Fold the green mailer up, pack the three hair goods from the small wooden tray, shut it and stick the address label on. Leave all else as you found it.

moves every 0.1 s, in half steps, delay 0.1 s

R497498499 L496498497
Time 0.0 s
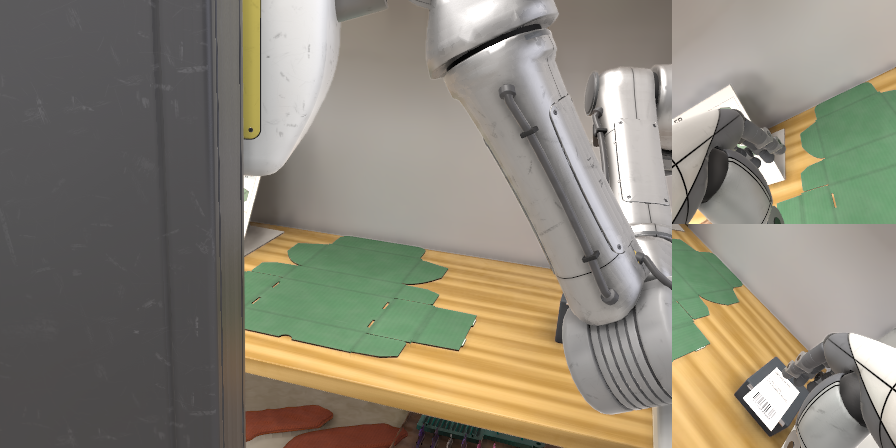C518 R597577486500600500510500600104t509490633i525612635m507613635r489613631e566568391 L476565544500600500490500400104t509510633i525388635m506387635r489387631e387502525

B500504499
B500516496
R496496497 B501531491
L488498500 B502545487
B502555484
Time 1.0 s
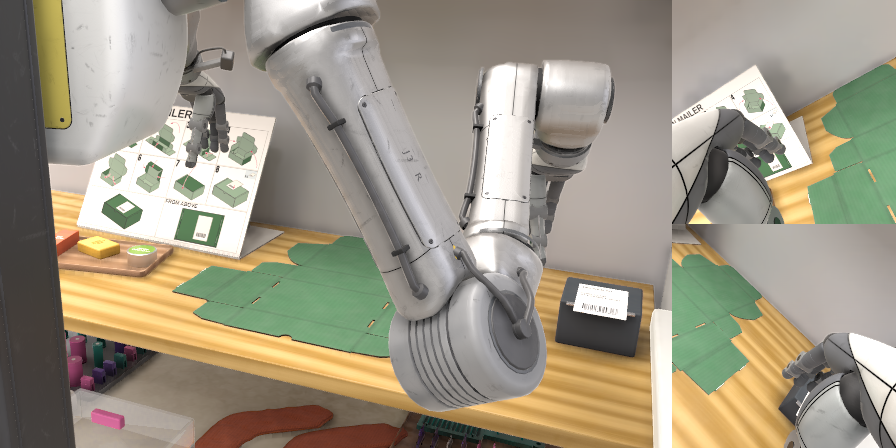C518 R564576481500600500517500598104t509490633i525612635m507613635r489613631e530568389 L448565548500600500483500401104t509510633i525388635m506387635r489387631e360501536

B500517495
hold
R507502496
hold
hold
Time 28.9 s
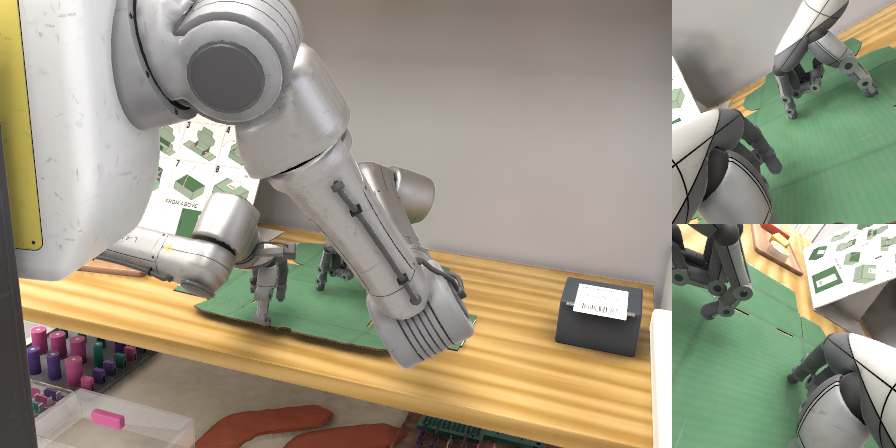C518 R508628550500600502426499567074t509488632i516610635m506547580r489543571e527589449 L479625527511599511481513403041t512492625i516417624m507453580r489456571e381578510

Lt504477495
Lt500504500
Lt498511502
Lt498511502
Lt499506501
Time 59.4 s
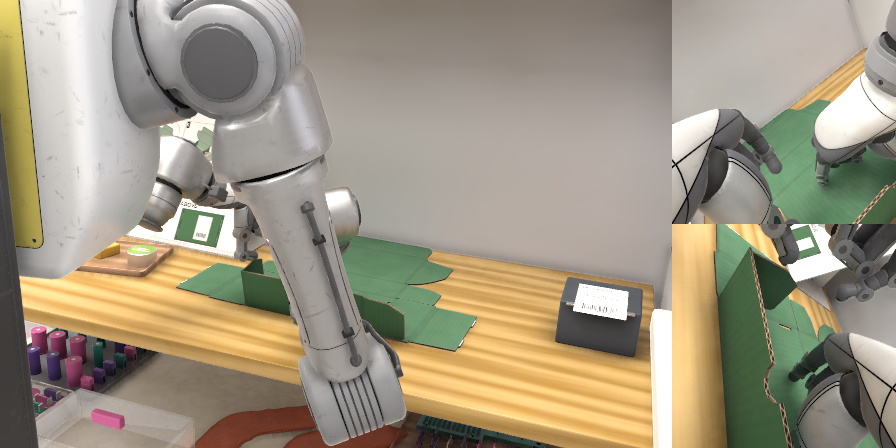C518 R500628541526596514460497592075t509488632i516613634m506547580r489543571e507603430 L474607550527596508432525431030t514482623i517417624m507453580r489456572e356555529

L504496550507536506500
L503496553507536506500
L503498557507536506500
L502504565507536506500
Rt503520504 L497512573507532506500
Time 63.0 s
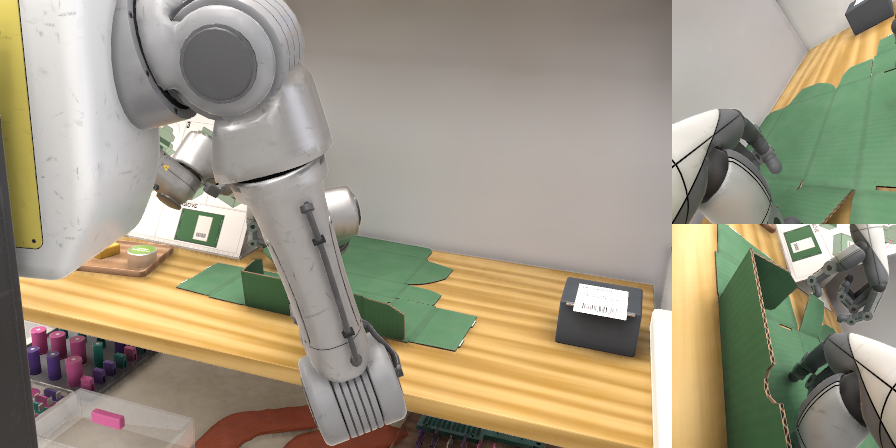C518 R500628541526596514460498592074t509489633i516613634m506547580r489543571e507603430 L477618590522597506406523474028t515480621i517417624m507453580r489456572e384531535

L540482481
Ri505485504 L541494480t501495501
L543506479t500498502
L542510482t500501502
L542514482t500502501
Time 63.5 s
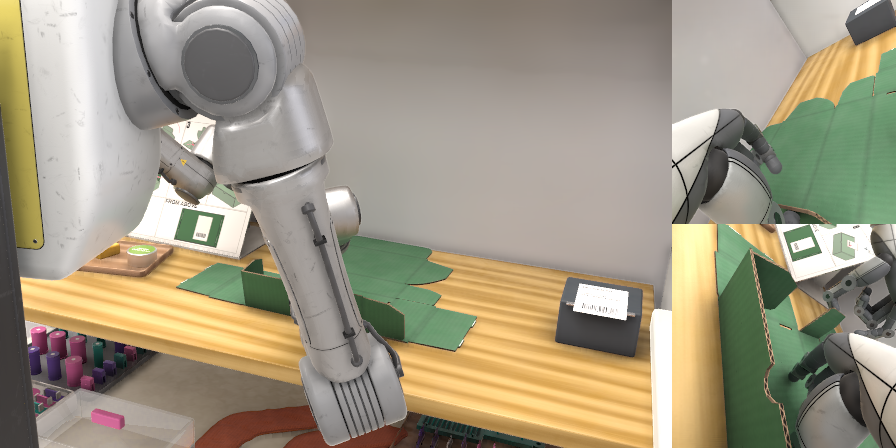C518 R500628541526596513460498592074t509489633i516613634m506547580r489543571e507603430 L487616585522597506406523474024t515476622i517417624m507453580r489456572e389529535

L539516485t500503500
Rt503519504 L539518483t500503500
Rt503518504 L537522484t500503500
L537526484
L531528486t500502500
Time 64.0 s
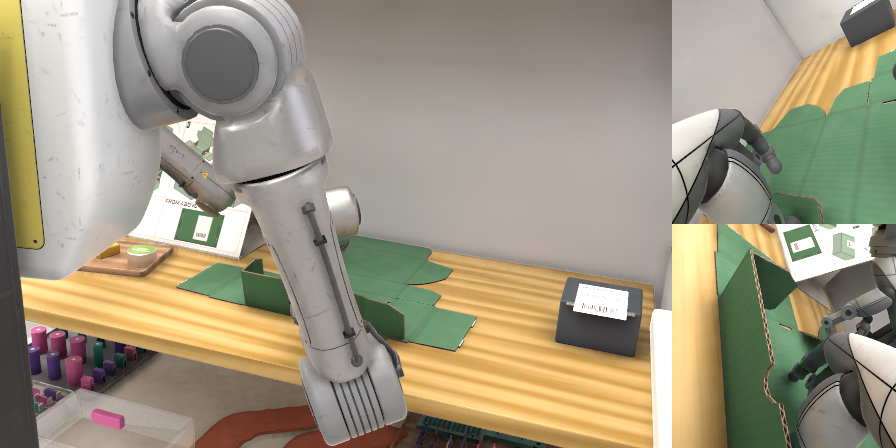C518 R500628541526596513460498592074t509489633i516613634m506547580r489543571e507603430 L497620581522597505406523474029t515480622i517417624m507453580r489456572e399534530

Rt503517504 L526530489
L518532492t500501500
L512526493e525546467
L505514496
L494498501
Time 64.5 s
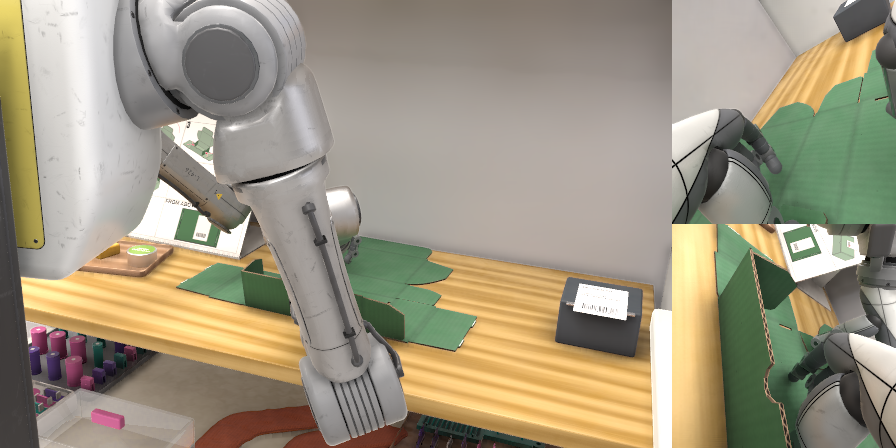C518 R500628541526596513460498592074t509490633i516613634m506547580r489543571e507603430 L502626579522597506406523474031t514483622i517417624m507453580r489456572e408543522

Rt502516504 L483466505
L471438515t500500501
L464430518
L461442515
L461448517
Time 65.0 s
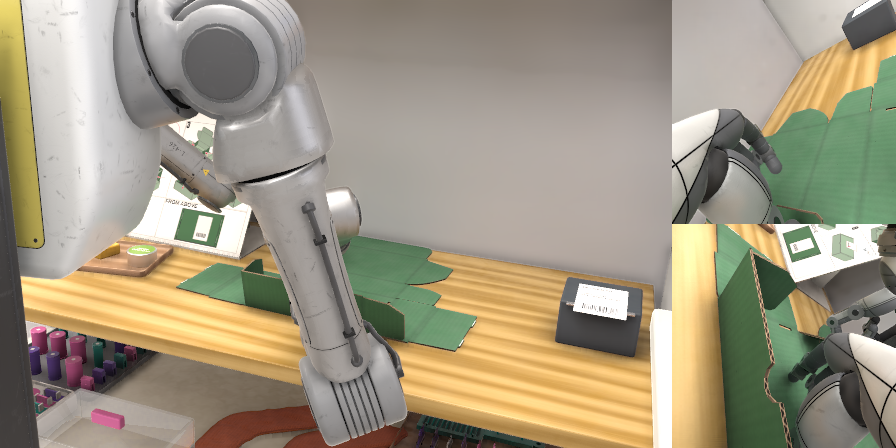C518 R500628541526596514460497592074t509489633i516612634m506547580r489543571e507603430 L496616582522597506406523474031t514482623i517417624m507453580r489456572e399533530

L467458514
L482476508
Rt502515504
hold
hold
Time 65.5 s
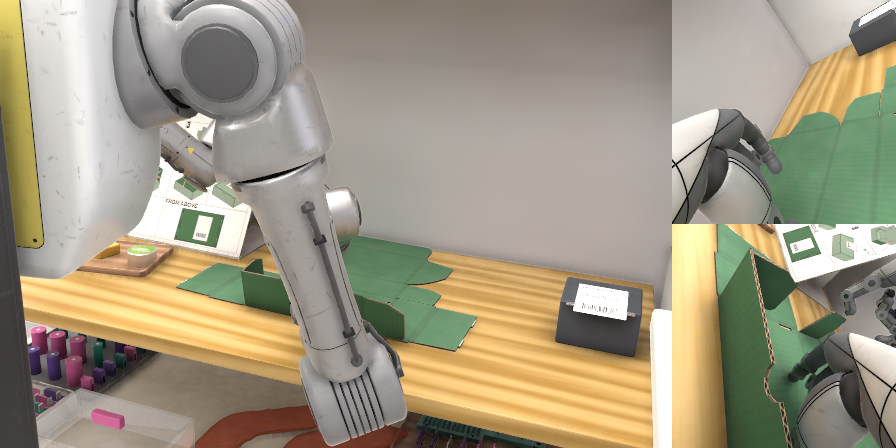C518 R500628541526596514460497592074t509489633i516612634m506547580r489543571e507603430 L491609584522597506406523474030t514482623i517417624m507453580r489456572e391524535

hold
hold
Rt502514504 L494500501
L460500502
L420500506
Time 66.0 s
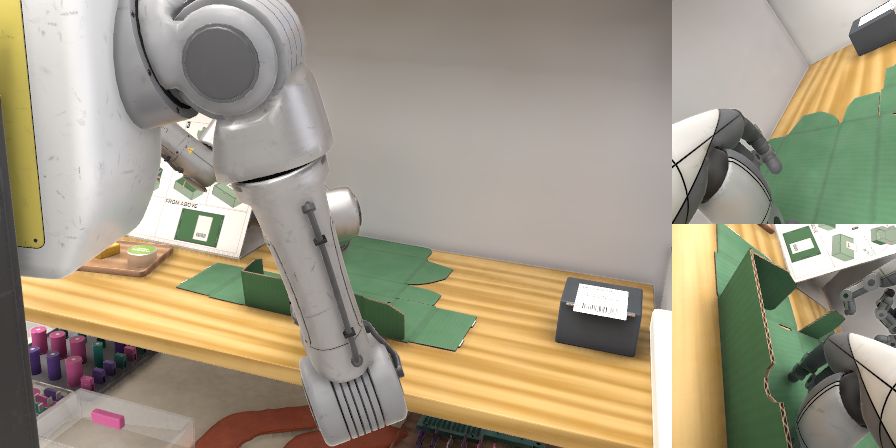C518 R500628541525596514460497592074t509489633i516612634m506547580r489543571e507603430 L490609584522597506406523474030t514482623i517417624m507453580r489456572e391524535

L398500505500498500500
L395506500500496500500
Rt502514503 L401514488498492501500
L404524480498488501500
Rt502514503 L407528473498484501500
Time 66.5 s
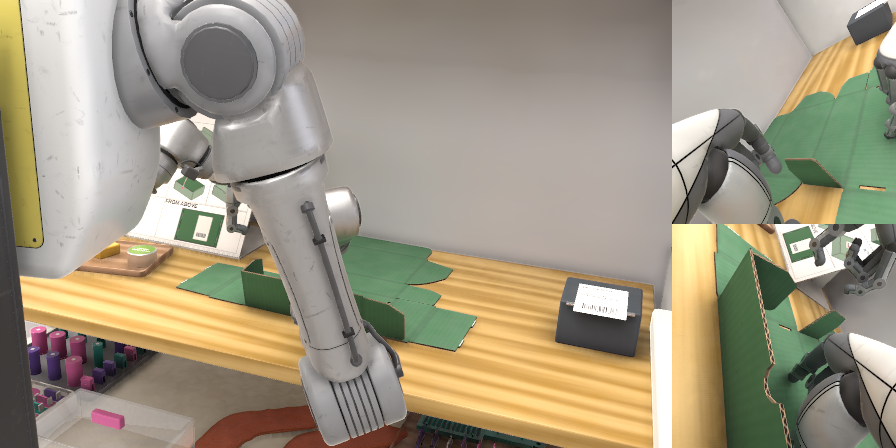C518 R500628541526596514460497592075t509489633i516612634m506547580r489543571e507603430 L465610583522597507408523469030t514482623i517417624m507453580r489456572e365525539

L410532469500480500500
L412534468500480500500
L414540468498480501500
Rt502515504 L432554473498484501500
Rt502516504 L452566479500488500500e462566462
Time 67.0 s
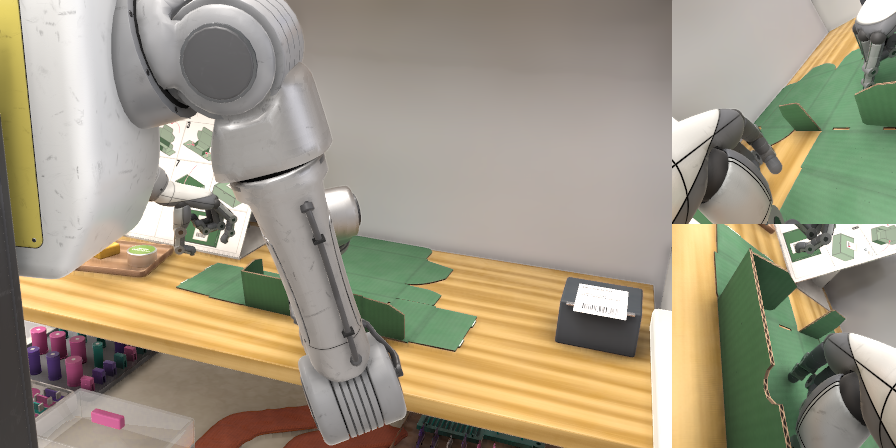C518 R500628541526596514460497592075t509488632i516612634m506547580r489543571e507603430 L442619576520597511414523454030t514482623i517417624m507453580r489456572e337539532

L479558487500494500500
L497536493
Rt502516504 L509520496
L509514496
L513508494
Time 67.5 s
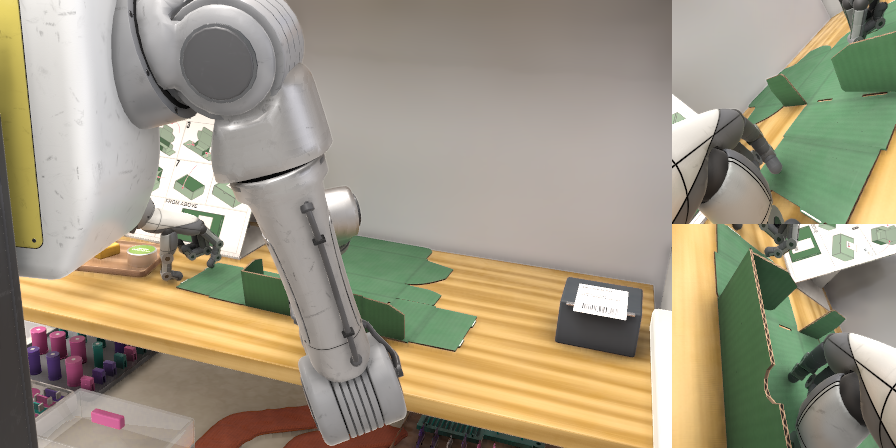C518 R500628541526596514460497592074t509489633i516612634m506547580r489543571e507603430 L438629573520597511416523451030t514481622i517417624m507453580r489456572e333550526

Rt502516504 L518506492
L522506490
Rt502517504 L521506493
L515502494
L512498493
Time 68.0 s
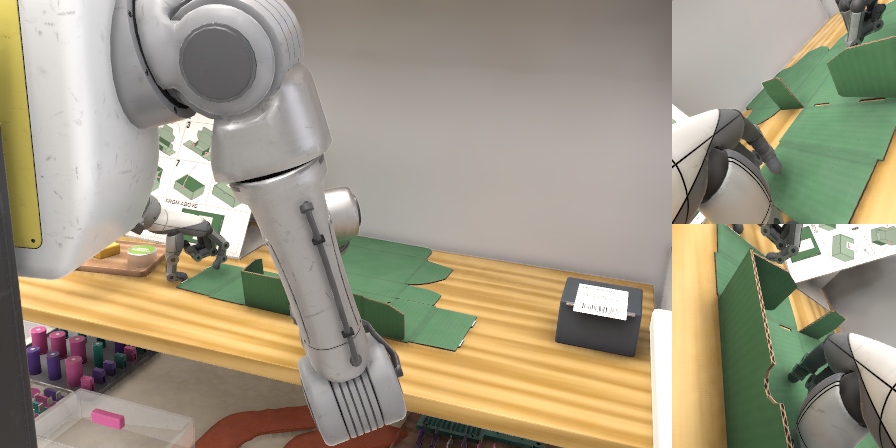C518 R500628541526596514460497592074t509489633i516612634m506547580r489543571e507603430 L441629572519597511416522451032t514484622i517417624m507453580r489456572e335551527

L510494493
L509488492t501497501
L509478492t501496500
L512468493t501495500
L516460491t501494499
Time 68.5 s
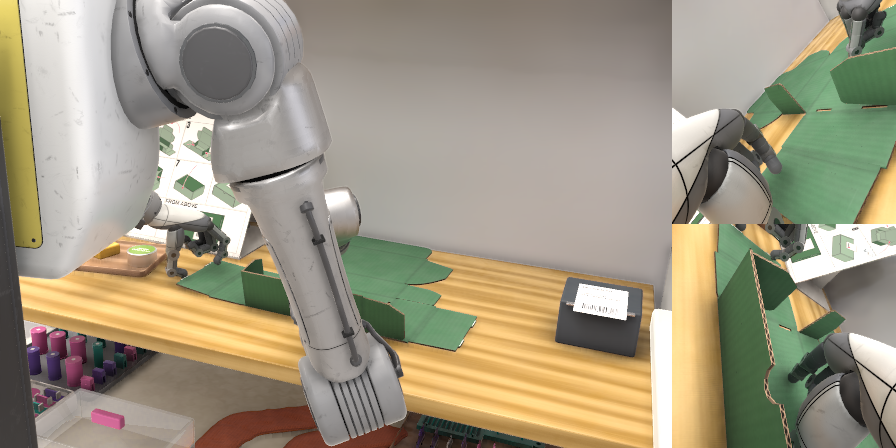C518 R500628541526596514460497592074t509489633i516611634m506547580r489543571e507603429 L441626572519597512416523451034t514485624i517417624m507453580r489456572e335549527

L521456489
L529454485t502493498
L532454484
L527470486t502493499
hold
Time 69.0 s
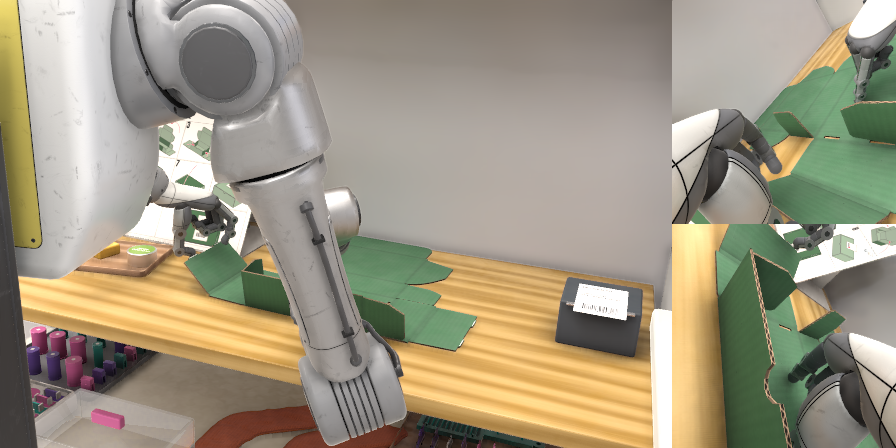C518 R500628541526596514460497592074t509489633i516612634m506547580r489543571e507603430 L446615570520597512416523451031t514483622i517417624m507453580r489456572e335542531

Lt501494500
hold
L508498499
L525488491t501495499
L539480485
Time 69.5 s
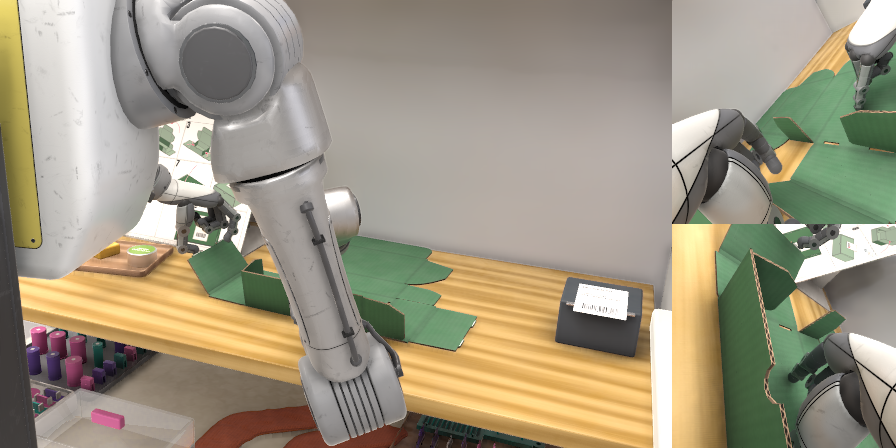C518 R500628541526596514460497592074t509489633i516612634m506547580r489543571e507603430 L447614569520597511416523451030t514481622i517417624m507453580r489456572e336541531

L545494487
L540518491
L541530489e539528499
L543528484t500499501e538528497
L542526482
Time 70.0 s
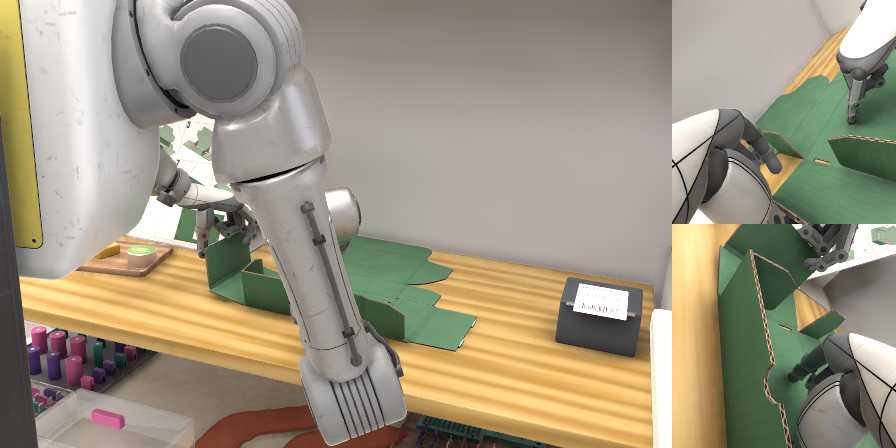C518 R500628541526596514460497592074t509489633i516612634m506547580r489543571e507603430 L456616566520597511416523451027t515478621i517417624m507453580r489456572e343543532

L536528482t500500501
L529528485
L522528490t500501500
L515528494t500502500
Rt502517503 L509526496
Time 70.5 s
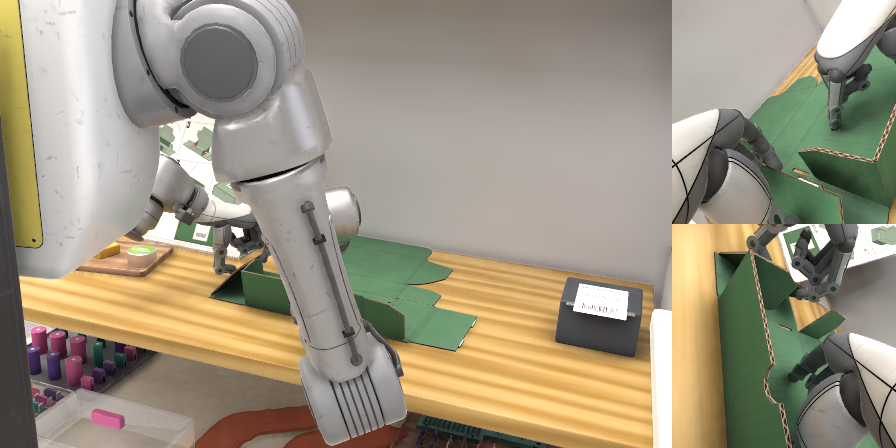C518 R500628541526596514460497592074t509489633i516612634m506547580r489543571e507603430 L464622562520597511416522451028t515479621i517416624m507453580r489456572e350550531

L506524498t499502502i498502499
L503514501t499503504
L495494504
L484470509t499500504i497504498
Rt502518504 L468446516t500496502i499506499
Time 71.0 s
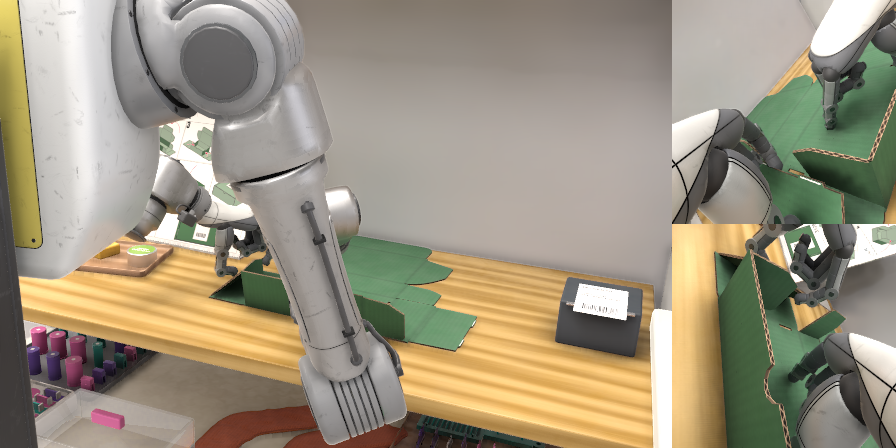C518 R500628541526596514460498592075t509489632i516612634m506547580r489543571e507603430 L464621562518598511415521452028t515479622i517416624m507453580r489456572e352549531

L456430519501498497500t501497500e451438517
L459440516500510500500i501505500e464420522
Rt503519504 L472462510498524505500e486416523
L483480505497532508500i500501500e506414524
L487490501497534508500t501489497i502510497m500500498r500500498
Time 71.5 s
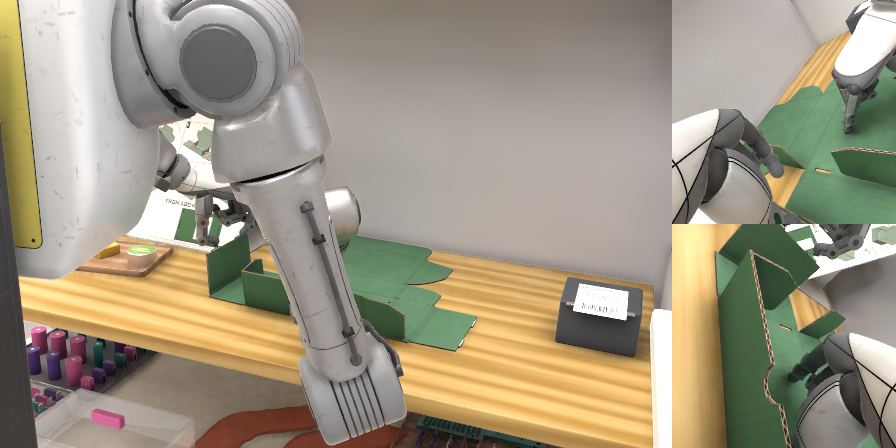C518 R500628541526596514460498592074t509489633i516612634m506547580r489543571e507603430 L455609566519598509410521461023t515477623i517423623m507453580r489456572e343534535

L491494500498534510500t500499500i500501500m500499500r501500500
L490496498498534510500t500497500i500503500r501500500
Rt503519505 L492496497497536508500t500503501i499495502m500500501r500500501
L493498499497536508500
Rt503518504 L493496499498534510500t500501500
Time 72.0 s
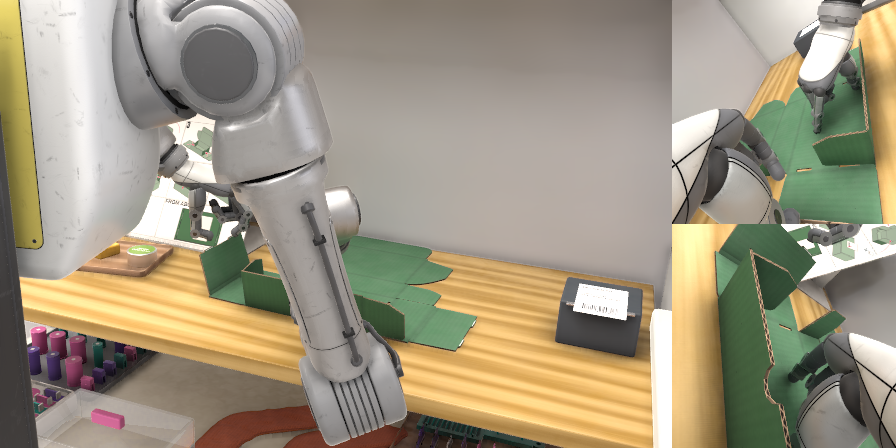C518 R500628541526596514460498592074t509489633i516612634m506547580r489543571e507603430 L452608565514599502402514490018t516473622i517426624m507453580r490456571e351514540

L493498499498532510500t500501500
L495498498498520505500
Ri505486504 L497500499499508503500
hold
hold
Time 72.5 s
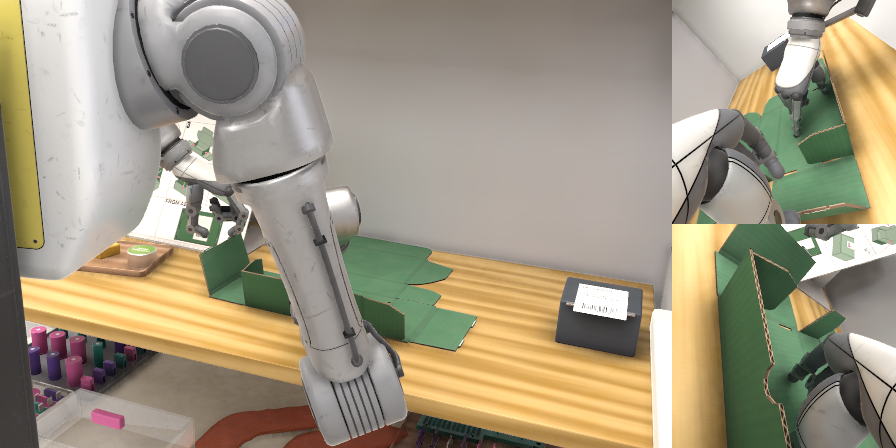C518 R500628541526596514460498592074t509489633i516612634m506547580r489543571e507603430 L450607564509600499401509508020t516474622i517424624m507453580r489456571e363502541

L503500501
hold
Rt502517504 L498504501
L492510501
L490524502
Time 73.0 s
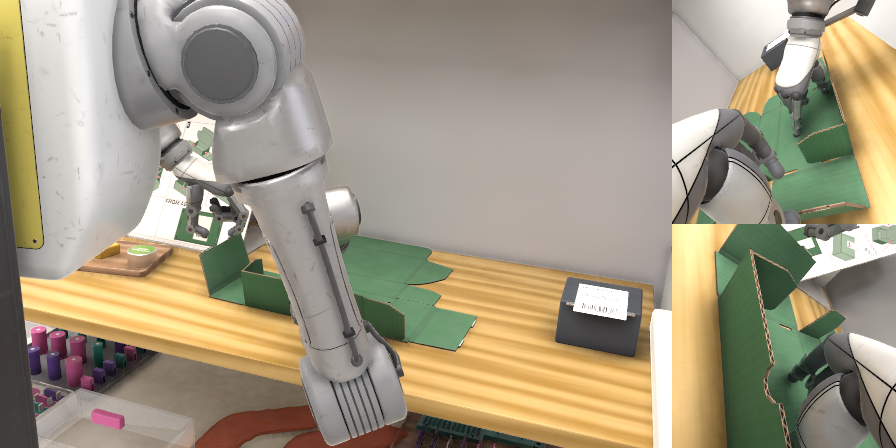C518 R500628541526596514460498592074t509490633i516612634m506547580r489543571e507603430 L450607564509600499401509508020t516474622i517424624m507453580r489456571e363502541

L496542500
L504548498t500496500i500504500
L508540499t501495500i501505500
L509530496t501495500i501505500
L507530497t501495500i501506500
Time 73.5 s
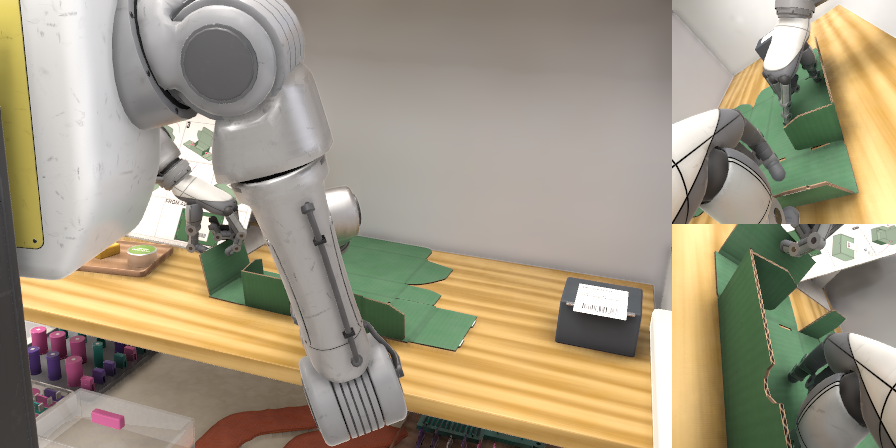C518 R500628541526596514460497592074t509489633i516612634m506547580r489543571e507603430 L450617564509600499401509508014t516471622i518428624m507453580r489456571e363510541

L506524498t501495500i500505500
Lt501495500i500505500
Rt502516504 Lt501495500i500505500
Lt501495500i501506500
Lt500499500i500506500
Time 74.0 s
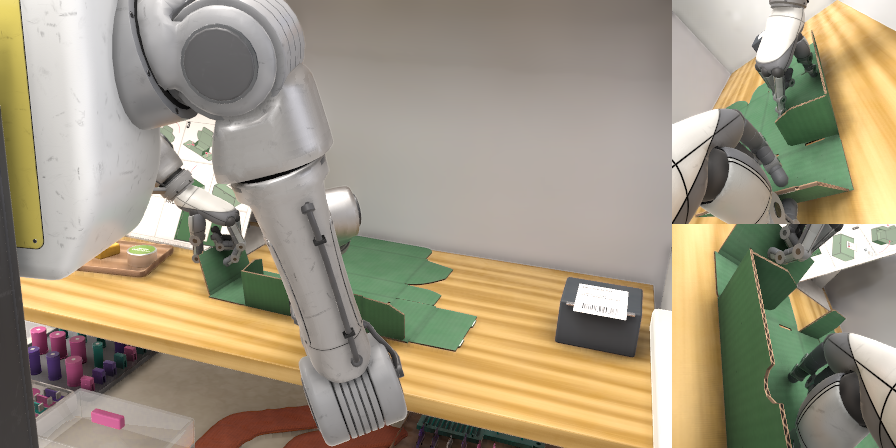C518 R500628541526596514460497592074t509490633i516612634m506547580r489543571e507603430 L450621564509600499401509508004t517464622i518435624m507453580r489456571e364514541

Lt500501500i501506500
Li501506500
Rt502515504 Li501506500
Lt501492498i501506496m500500499r500500499
Lt502479493i503516489m500500497r500500497
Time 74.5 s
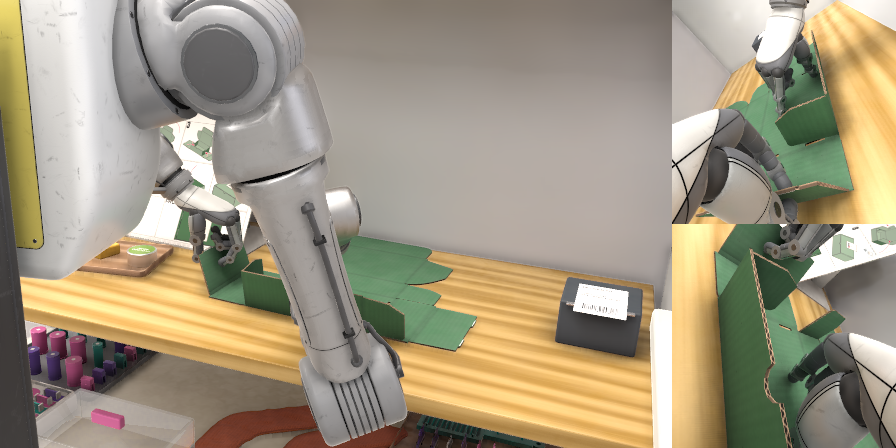C518 R500628541526596514460497592074t509490633i516612635m506547580r489543571e507603430 L451621564509600499401509508000t517465622i520444624m507453580r489456571e364514541

Lt504469486i506523481m500500496
Lt504469484i506525480r500500497
Rt502514503 Lt504470484m500500497r500500497
Lt504470484m500500497r500500497
Lt504470485m500500497r500500497
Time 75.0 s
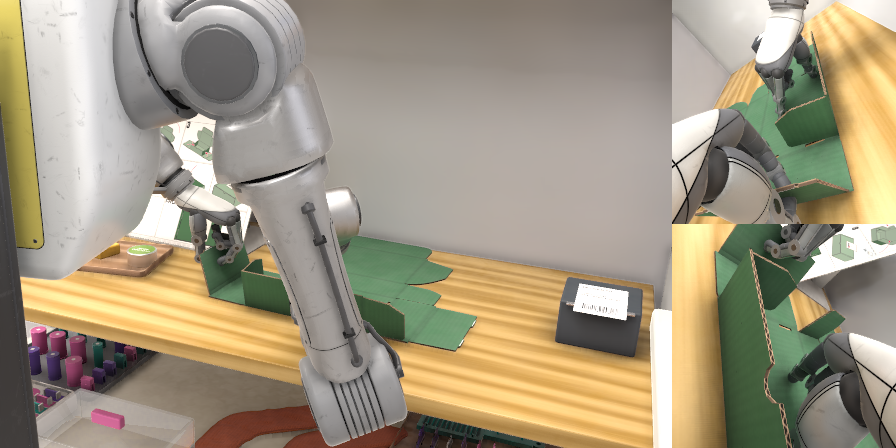C518 R500628541526596514460497592074t509489633i516611635m506547580r489543571e507603430 L451620564509600499401509508000t518461622i520445622m507452577r489456567e364514541

Lt504470485m500500497r500499497
Lt504470485m500500497r500499497
Lt504470484m500500497r500499497
Rt502515504 L504498498t504470484m500500497r500499497
L509492496t504470484m500500497
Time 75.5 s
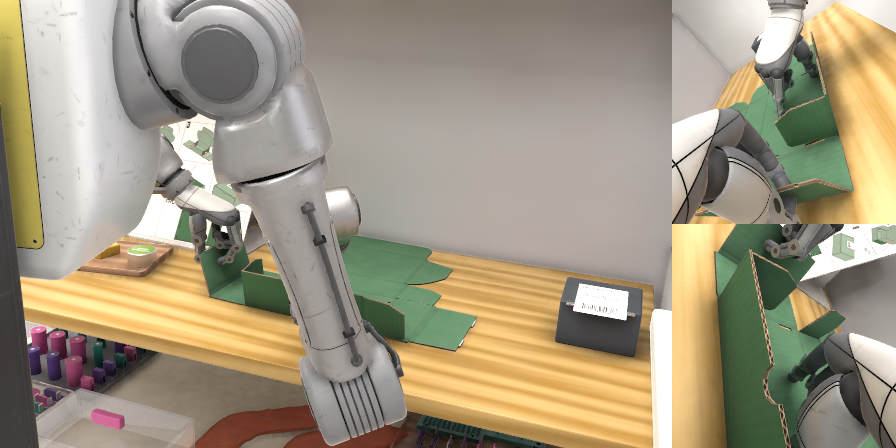C518 R500628541526596514460498592074t509489633i516611635m506547580r489543571e507603430 L451621564509600499401509508000t518461622i520445622m507450575r489455562e364515540

Rt502516504 L513482494t504470485m500500497r500499499
L513472494t504470484i506524481m500500497r500499499
Ri505487503 L515462494t504469484
L520456491t504469484
L528454488t504469484
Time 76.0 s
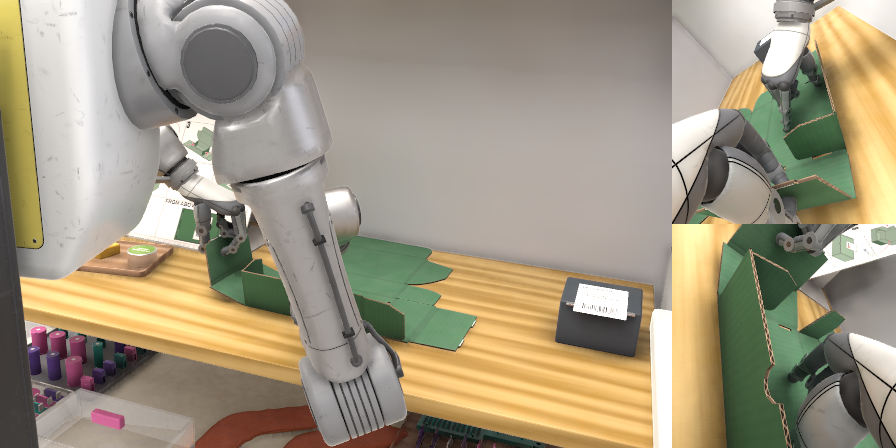C518 R500628541526596514460497592074t509489633i516611635m506547580r489543571e507603430 L453614563509600499401509509000t518461622i520447623m507447571r489454560e365510541

L533454486t504469484m500502500
L537460484t504469484m500502499
L540468483t504469483
L535480485t502484493i503513491m500501500
L528488488t500501500i500501500m500499501
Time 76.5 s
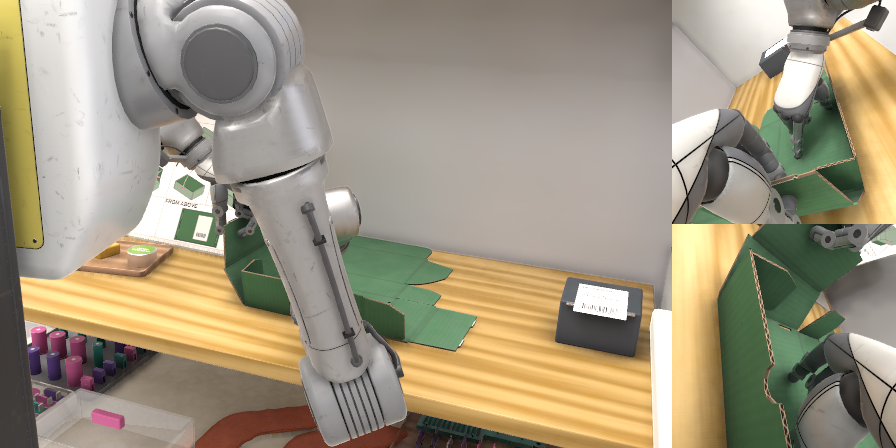C518 R500628541526596514460497592074t509489633i516612634m506547580r489543571e507603430 L462604559509600499401509509000t518461622i520447623m507449569r489454560e370501540

L517496493i500499500
L509498496
Rt502515503 Lt500500499i500499500
Li500499500m500500501r500500501
L494490502t499504499i499495499m500501501
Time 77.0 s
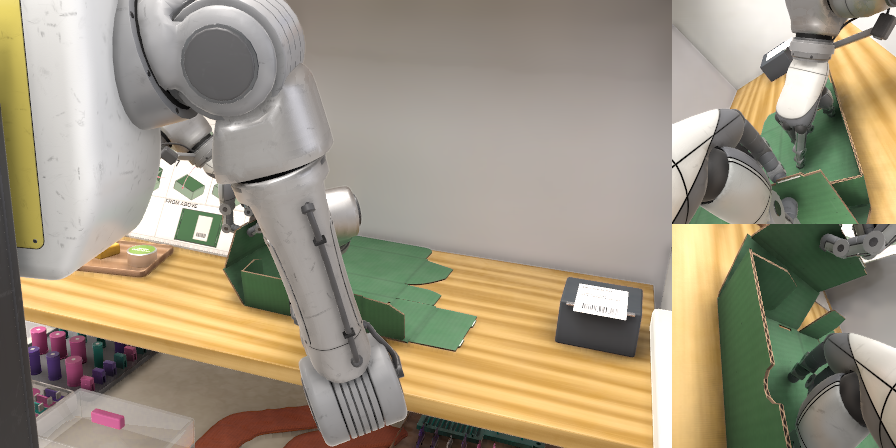C518 R500628541526596514460497592074t509489633i517612634m506547580r489543571e507603430 L465603557509600499401509508002t517464623i520445624m507448570r489454560e373501540

L487472506t499508499i498487499m500503505r500502505
L482456510t498511499i498485499m500502504r500503507
L481448511t499506500i499490501m500503506r500503507
Rt503516504 L485458506t500501501m500501503r500501506
L493480503t500498501i500500501r500500504
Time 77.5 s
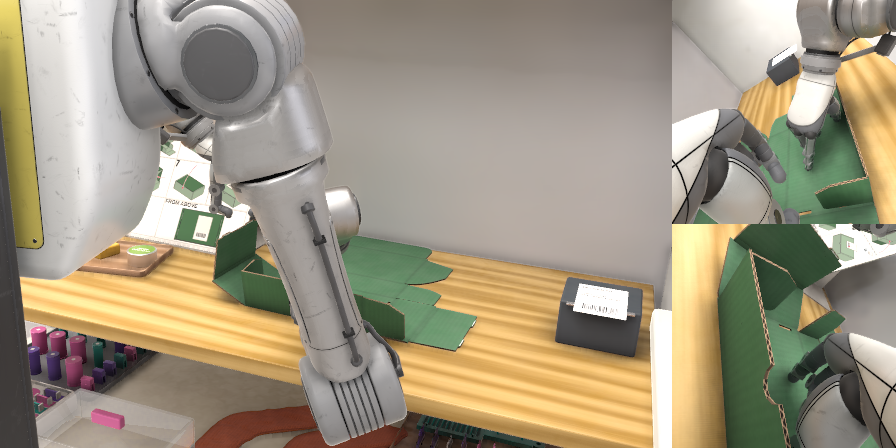C518 R500628541526596514460497592074t509489632i517612634m506547580r489543571e507603430 L461594559509600499401509508017t516474622i518430623m507451576r489457568e370493540

Rt503517504 Lt501497500m500501503
Lt501497500
Lt501497500m500501501
Lm500501501
Lt500498500
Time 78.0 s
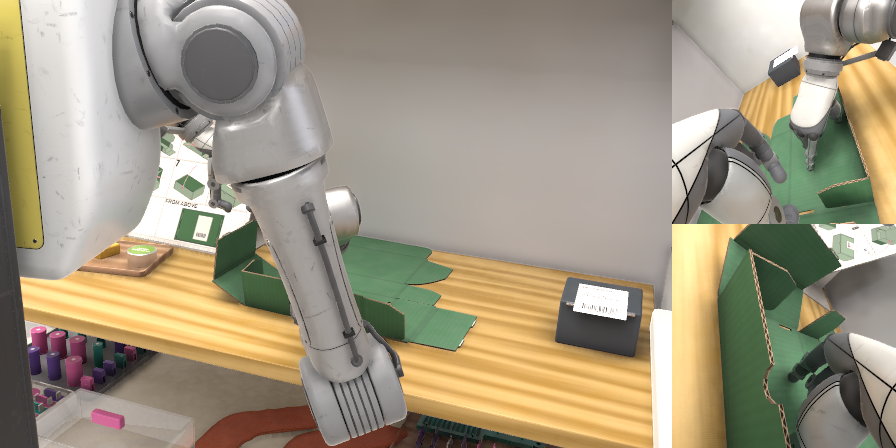C518 R500628541526596514460497592074t509489633i516612634m506547580r489543571e507603430 L461593559509600499401509508012t516469622i518430624m507453579r489457571e369491539

hold
Rt503518504
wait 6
Rt502517504
hold
Rt502516504i504486504
R502526495t501509502i501488503 L506500499503496501500t500503500i500498500
R502514495t501508501i500488502 L520500496505488502500t499506500i499494500
R503490497t502510501i500485501 L533502490510480502500t499509500i499491500
R505446502t502514501i500484501 L539500485512476502500t498511500i498489500
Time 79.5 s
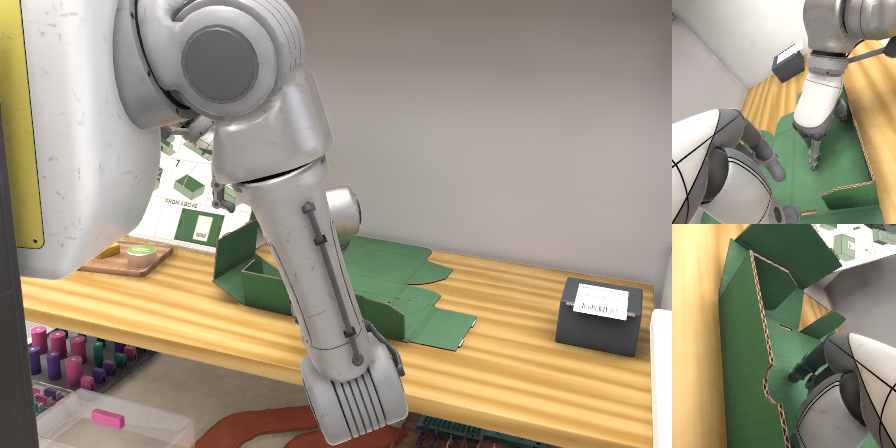C518 R499628541525596513460498591072t509490633i515610634m506547580r489543571e508603430 L463593559508600502400508503016t516472622i518426624m507453580r489457571e369491539

R512408502499504503500t502512500i501487499 L538498481512476502500t498511503i499489503
R524392490501512506500t502510498i500491495 L536498482512476502500t497511507i499489507
R539412474500522511500t502510494i500491492e507492517 L536502482512476502500t497512510i500490510
R551444461498530516500t503510491i500492492 L540506481514478503500t497511509i500493508
R558470453497534519500t502508492i500496495 L546512476515480504500t498511504i500490504
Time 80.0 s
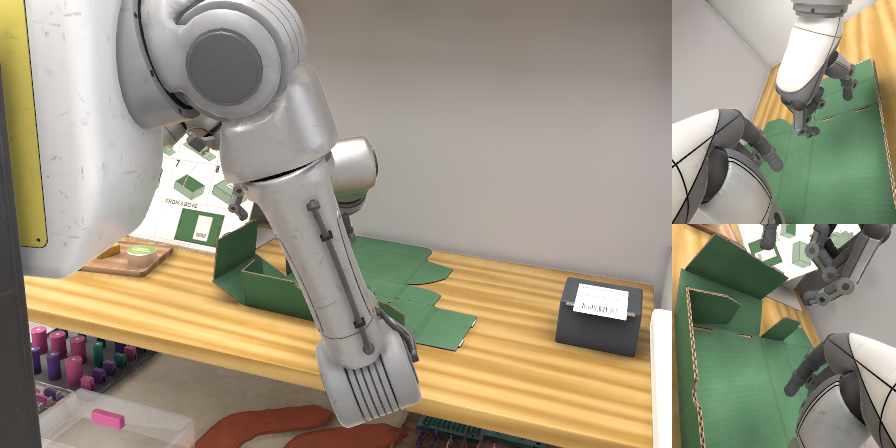C518 R506608539521597511470496595040t512511630i516587629m506547580r489543571e512601435 L473594556504599513402507482043t512490631i516408633m507453580r489457571e370499540

R561484450499536518500i500497496 L551526467513484505500t498510501i500489501
R554490448500534515500t500504499i500498500 L553534462512490508500t498509500i500488500
R531496452500524511500t500515500i502485497m500500498r500501498 L552538460512492508500t498510500i500489499
R511502454502516506500t500499500i500500499m501500500r500501500 L546544465512492508500t499508499i501491499
R500504454503514503500t500500499i500500499 L532554473t499507499e560548483
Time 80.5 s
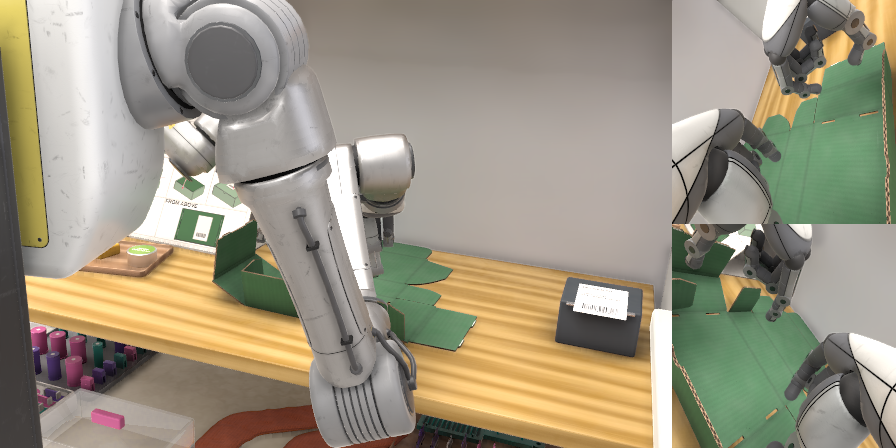C518 R518605526509599507496494600022t515524625i517576624m506547579r489544570e510603426 L486601548496597524404503471067t509505634i516391635m507453580r489457571e385508538

R498504455503514503500t499494498i499508500m500500501r500500501 L517564484505498502500i500498500e541556484
R501504456503514503500 L506570493
R501504456503514503500 L500574496
R500506454503514503500 L497574499
R500504454503512503500 L497566499
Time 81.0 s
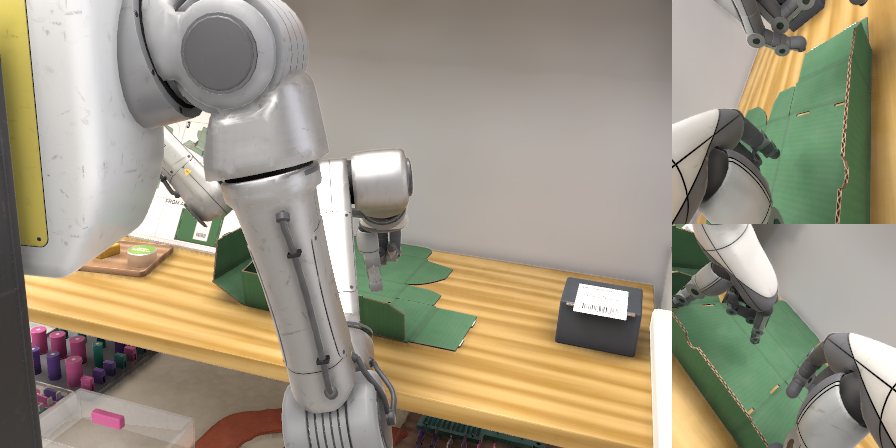C518 R518606515507599509509490599030t514519623i516583624m507547580r489544571e503605414 L490619546493596526405502469074t509511633i516388634m507453580r489457571e394522534

R502504454503512503500 L497546499
R502504455503514503500 L498528496
R502504455503514503500e489496450 L498522496e508518492
R500504454503514503500e500492445 L497522499500500500500e508516492
R500504454504514505500e492492447 L496526500
